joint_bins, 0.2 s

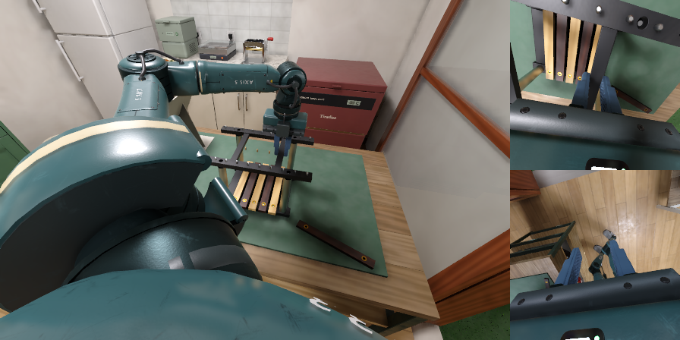R joints 141 74 -127 107 -74 99 -103, 388 -391 322, 0 1 -100, -73 -68 0, 46. L joints 107 80 -110 104 -88 87 66, 402 432 198, -1 0 -100, 69 -73 0, 18. Torso joints 475. Base. Head 57 43. Camera 74 70 568, 40 62 -68, 84 -54 0

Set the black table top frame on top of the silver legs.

128 128 128 128 128 128 128 106 126 128 127 128 127 125 128 1 128 128 128 128 128 128
